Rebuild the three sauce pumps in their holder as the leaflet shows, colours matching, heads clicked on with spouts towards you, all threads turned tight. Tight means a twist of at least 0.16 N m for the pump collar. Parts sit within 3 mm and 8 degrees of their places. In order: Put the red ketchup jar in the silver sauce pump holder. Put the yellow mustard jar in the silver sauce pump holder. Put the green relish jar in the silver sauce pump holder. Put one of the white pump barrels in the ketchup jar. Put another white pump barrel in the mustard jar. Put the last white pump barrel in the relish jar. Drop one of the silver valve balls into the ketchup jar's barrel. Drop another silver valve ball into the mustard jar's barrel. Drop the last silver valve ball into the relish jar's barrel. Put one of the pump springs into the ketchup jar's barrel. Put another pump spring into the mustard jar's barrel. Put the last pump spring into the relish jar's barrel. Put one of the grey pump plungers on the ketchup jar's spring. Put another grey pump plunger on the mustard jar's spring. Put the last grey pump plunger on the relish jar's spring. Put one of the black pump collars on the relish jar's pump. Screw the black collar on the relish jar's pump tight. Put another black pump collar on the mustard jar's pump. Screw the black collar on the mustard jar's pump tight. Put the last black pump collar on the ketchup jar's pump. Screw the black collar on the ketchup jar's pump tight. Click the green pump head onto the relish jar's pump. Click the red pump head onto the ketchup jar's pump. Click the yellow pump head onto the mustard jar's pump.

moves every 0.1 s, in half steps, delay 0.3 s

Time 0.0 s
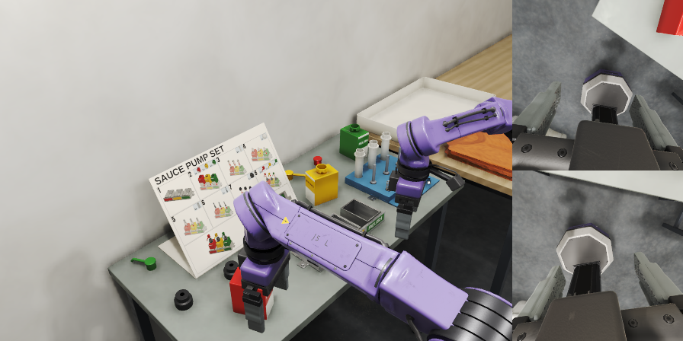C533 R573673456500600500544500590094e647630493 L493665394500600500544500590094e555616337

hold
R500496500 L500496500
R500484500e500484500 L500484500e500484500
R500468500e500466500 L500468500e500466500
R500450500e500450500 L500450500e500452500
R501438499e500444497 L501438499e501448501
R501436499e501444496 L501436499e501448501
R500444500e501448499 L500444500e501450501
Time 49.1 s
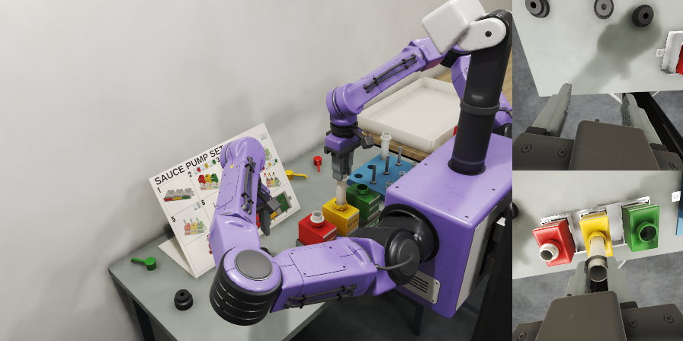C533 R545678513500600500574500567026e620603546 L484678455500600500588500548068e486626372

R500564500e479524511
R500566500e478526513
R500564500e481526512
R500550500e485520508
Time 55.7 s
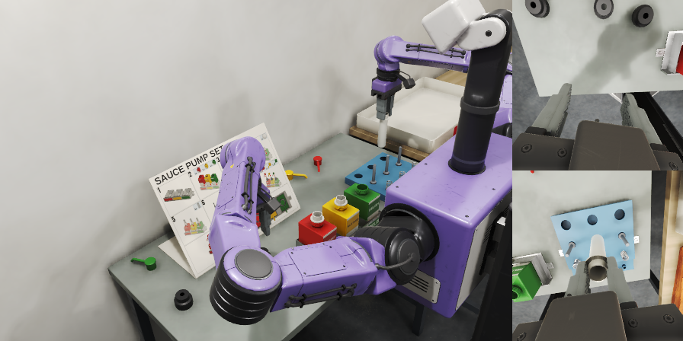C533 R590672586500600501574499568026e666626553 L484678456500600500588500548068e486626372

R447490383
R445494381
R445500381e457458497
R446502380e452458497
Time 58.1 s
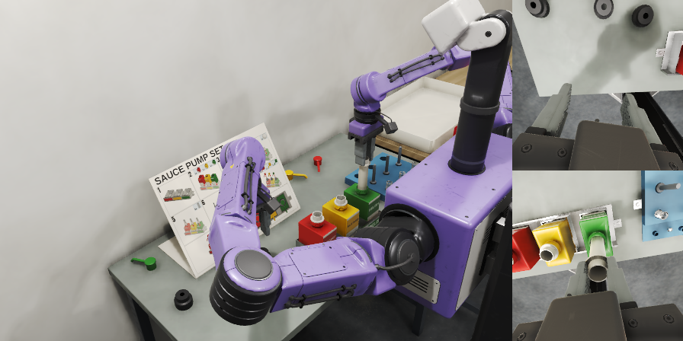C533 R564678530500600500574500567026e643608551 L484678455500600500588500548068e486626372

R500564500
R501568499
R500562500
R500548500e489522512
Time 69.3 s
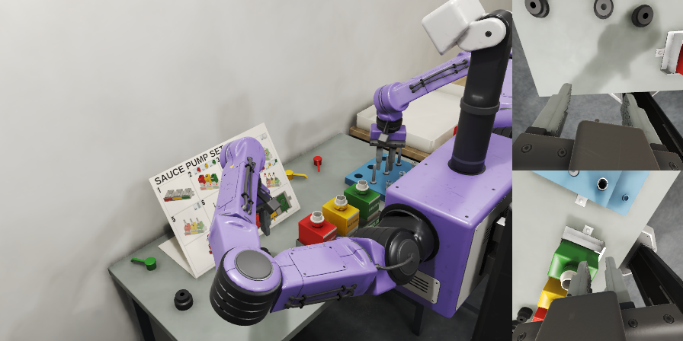C533 R585689541499600499596501471022e671619548 L484678455500600500588500548068e486627372

R593544573501552496500e548680443
R598558574501554496500e547618427
R590576567501556496500e544568427
R580594558501556496500e542538433
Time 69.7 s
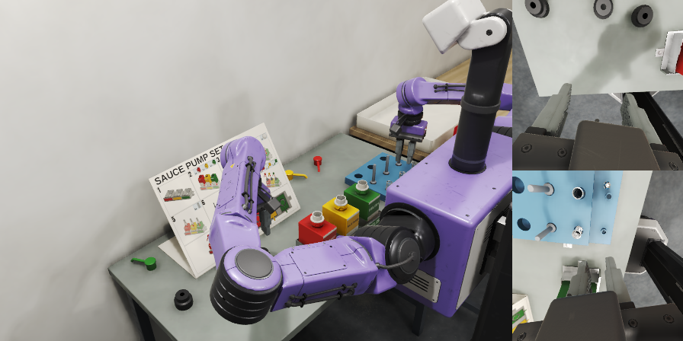C533 R602693554498600499582501443022e686659542 L484677456500600500588500548068e486626372

R558596541501550496500e530522449
R535586524503540497500
R515558511503524497500
R504530504501512499500
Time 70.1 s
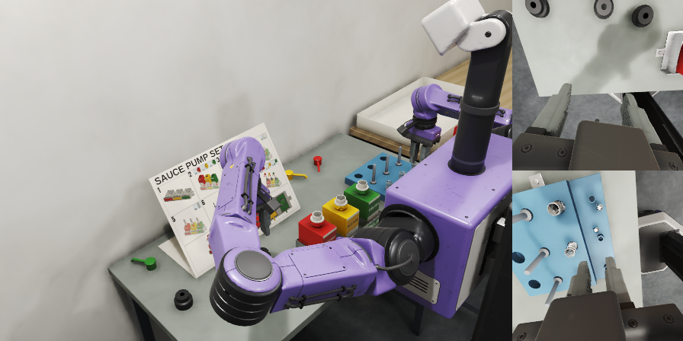C533 R617707565499600499559500419022e693669530 L484677455500600500588500548068e486626372

hold
hold
hold
R500508500500490500500
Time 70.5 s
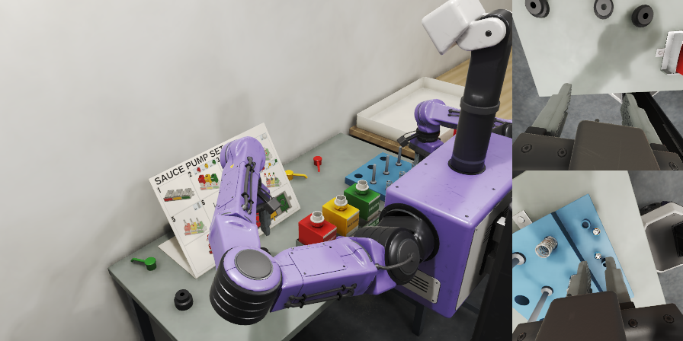C533 R620716567500600500546500411022e694671528 L484678455500600500588500548068e486626372

R499516499500482500500
R497526500500470500500
R497532500500464500500
R497540500500468500500e495522493
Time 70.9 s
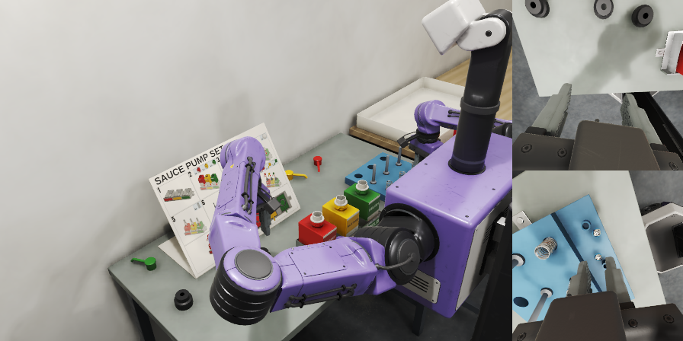C533 R620717567500600500549500413022e694671528 L484678456500600500588500548068e486626372

R497544500500476500500
R497542500
R500534500501494501487
R500522500
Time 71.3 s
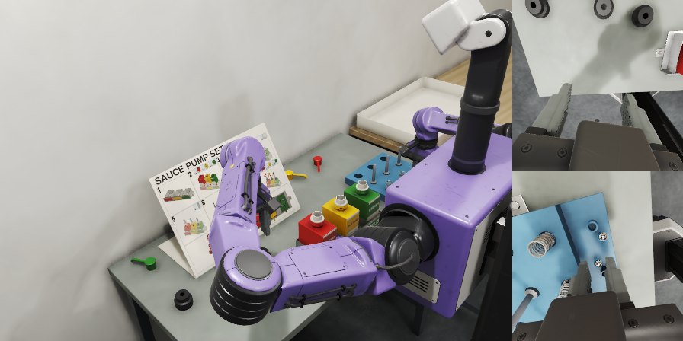C533 R620723567500600500565500424022e693673527 L484678456500600500588500548068e486626372

R500510497500500500500
hold
R500502500499502499496
R500478500
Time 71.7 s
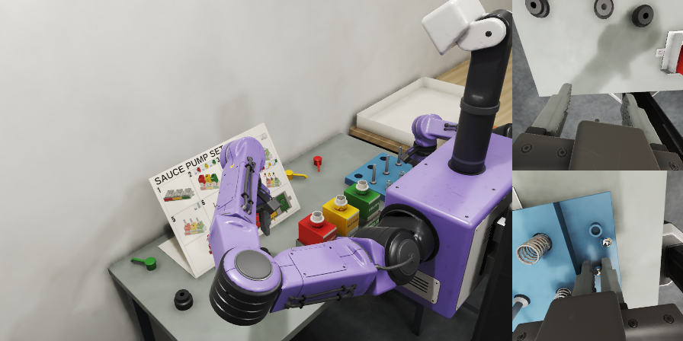C533 R619728567500600501568501427013e693675526 L484677455500600500588500548068e486626372

R496446496500498500500e502484510
R475416480500480500500e496468529
R450404463500462500500e484450550
R428406449500448500500
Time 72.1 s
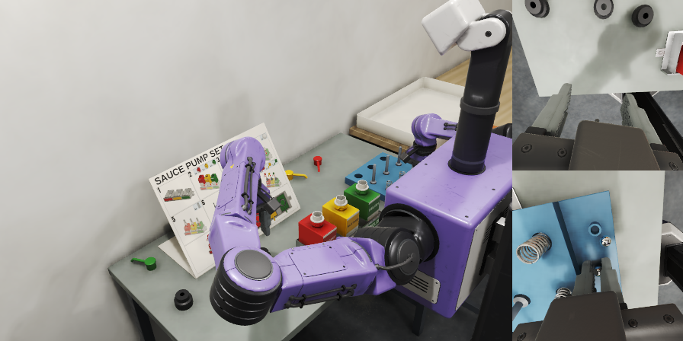C533 R619726567500600500567500426012e693675527 L484678456500600500588500548068e486626372

R417414442500442500500
R411424437497440500500
R408428434497440500500
R407430433499440501500
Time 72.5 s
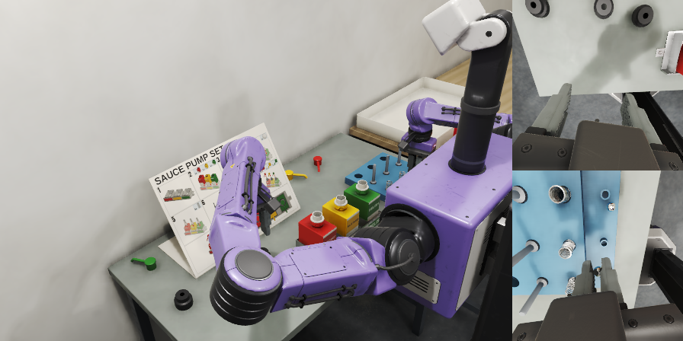C533 R608708560500600501585500447012e689662538 L484678455500600500588500548068e486626372

R404434430499440501500
R401444428499440501500
R395456425499440501500e380384524
R392468422499440501500e372410517
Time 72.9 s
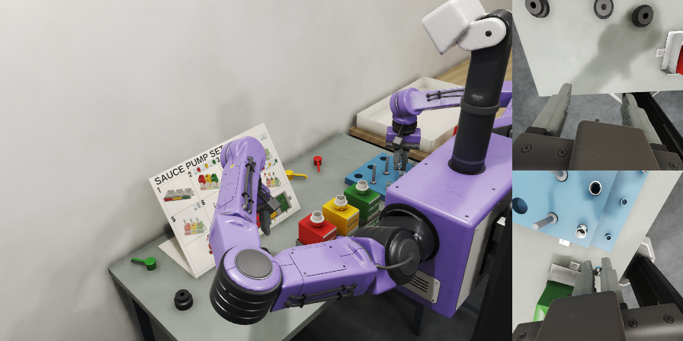C533 R594697550501600501597500477012e680642548 L484678456500600500588500548068e486626372

R391476421499438501500e366432512
R388484421497438503500e364448505
R389490420497438503500e364466499
R389498420497440503500e364480494
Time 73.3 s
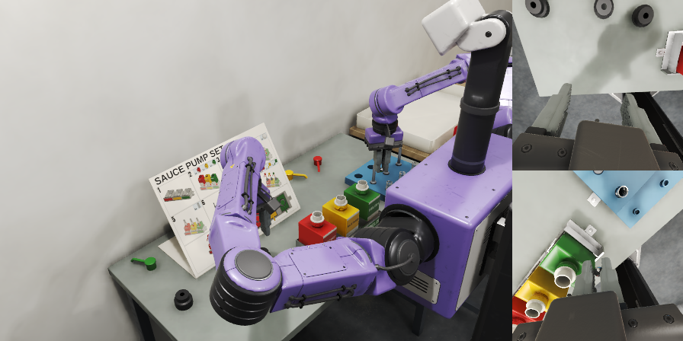C533 R576689537501600501599499514012e659618553 L484678455500600500588500548068e486626372

R392500422499442501500e366492488
R407504433499450501500e387502485
R428504449499460501500e416508486
R457504470497476503500
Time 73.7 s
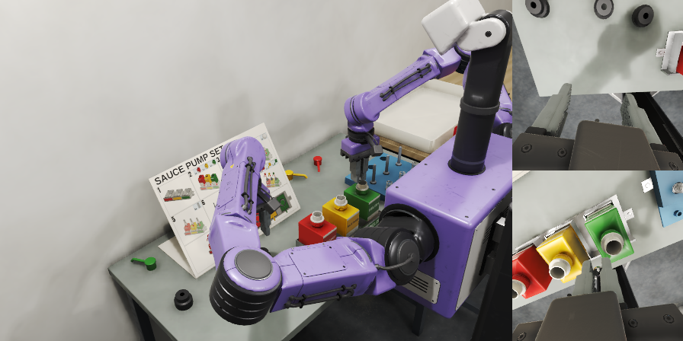C533 R554688521501600501585499553012e628610553 L484677455500600500588500548068e486626372

R481500486
R496500496
hold
hold
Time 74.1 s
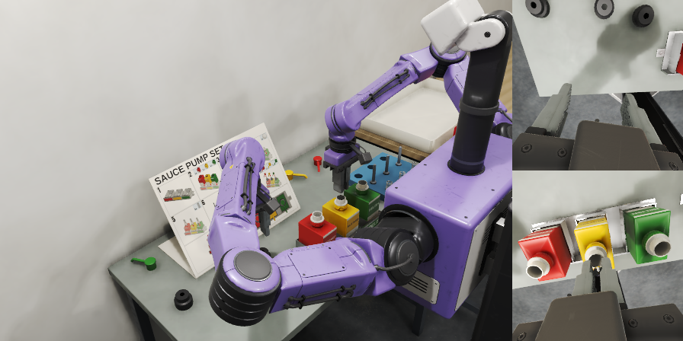C533 R545688514500600500574500567012e617611551 L484678455500600500588500548068e486626372

R499514501
R499528501
R501534501
R500528500500500500510
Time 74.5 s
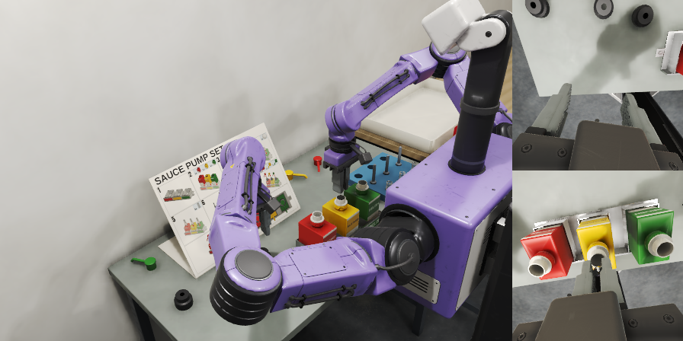C533 R545689514500600500574500568012e617611551 L484678455500600500588500548068e486626372

R501516499
hold
hold
R501500501
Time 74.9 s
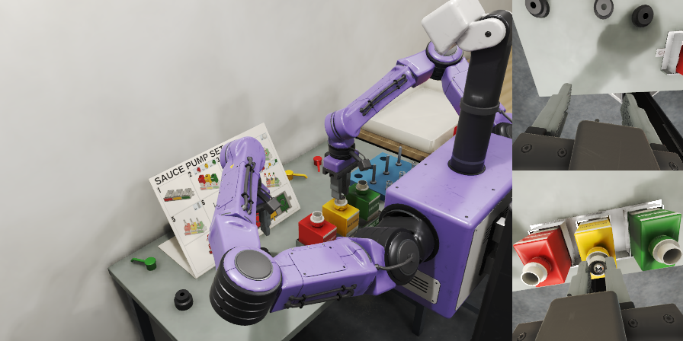C533 R545694514500600500574500568022e616613551 L484678456500600500588500548068e486626372

hold
hold
hold
R512476508500492500500
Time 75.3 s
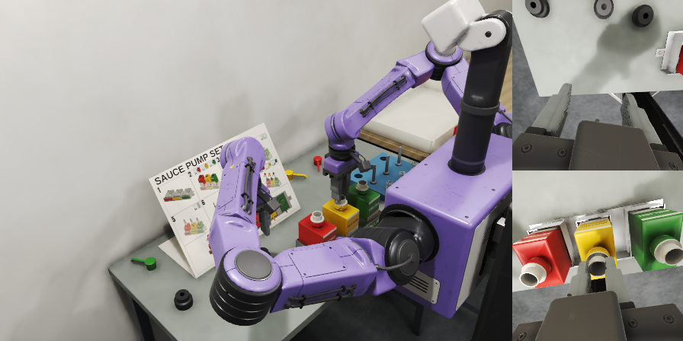C533 R545694514500600500574500568022e615613551 L484678455500600500588500548068e486626372

R528454520500480500500e546496512
R560452541500462500500e585510525
R590470559500444500504e614532535
R607494572500434500500e634552534
R613512577501428499500e640566526
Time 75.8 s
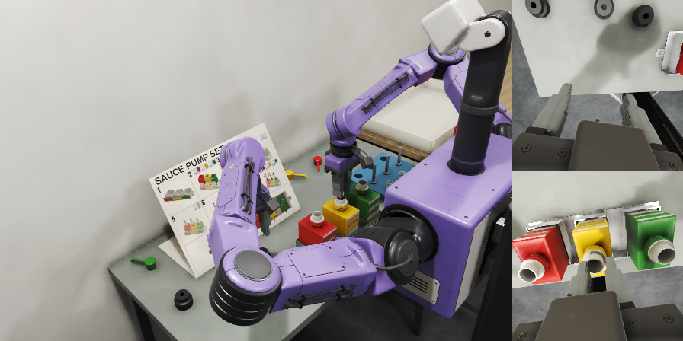C533 R548689516500600500569500573022e623613553 L483678455500600500588500548068e486626372

R615524576501428499500e639576512
R613530574501428499500e642584498
R612534573501428499500
R612536573501428499500
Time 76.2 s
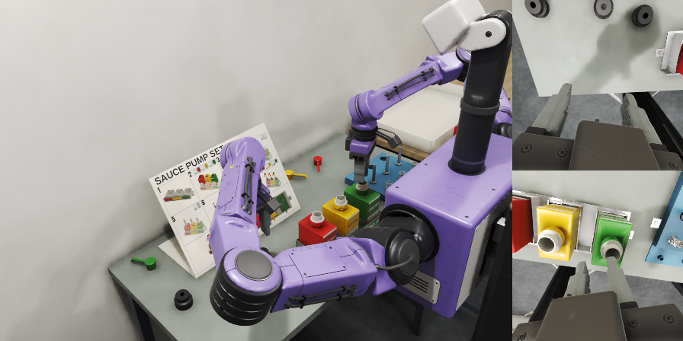C533 R564688527499600500540501592026e641620558 L484678456500600500588500548068e486627372

R612536573500428497500
R612536573501428496500
R612536573503428497500
R613538574501428499504
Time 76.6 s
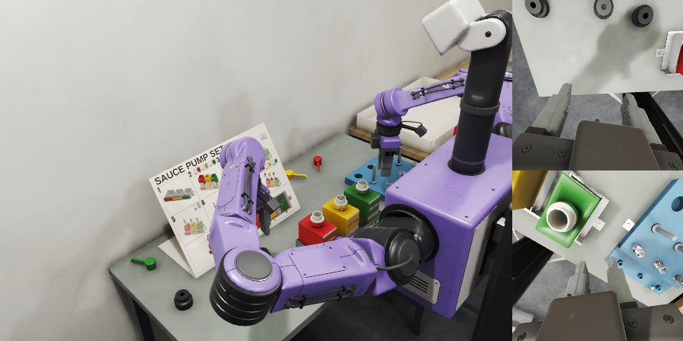C533 R586694542499600500492500600026e672639553 L484678456500600500588500548068e486627372

R613540574501428499500
R612544573501426499500
R607552569501426499500
R600560565501430499500
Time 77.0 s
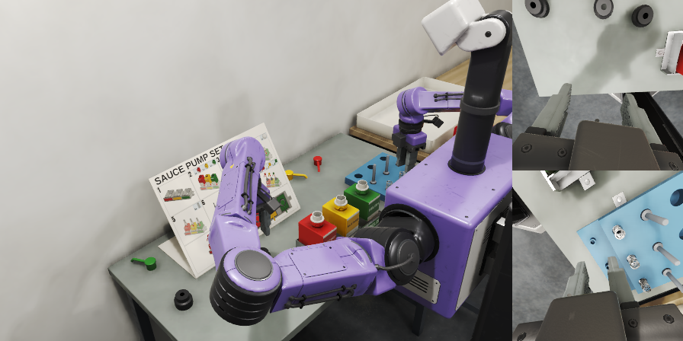C533 R605700555499600500450500586030e690654538 L484678455500600500588500548068e486627372

R576564550501440496500
R550562531503454497500
R524542516501472499500
hold
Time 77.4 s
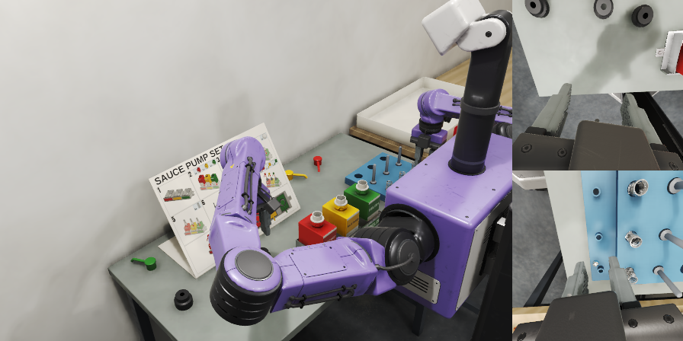C533 R622708565499600499421499561030e696663527 L484678455500600500588500548068e486627372

hold
R500500500
hold
R500504500
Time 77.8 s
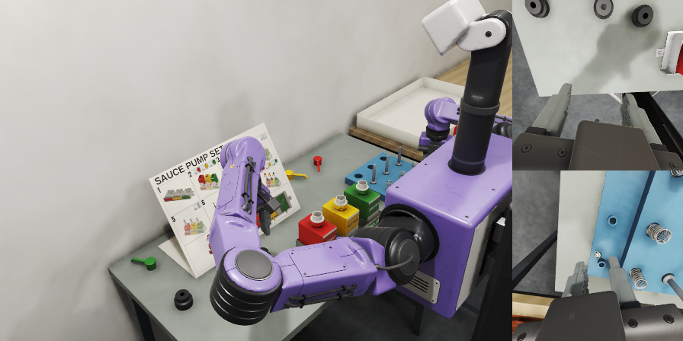C533 R628716570500600500409500542030e698668523 L484678456500600500588500548068e486626372

R500520500
R499540501
R499554501
R499556501
R500546500
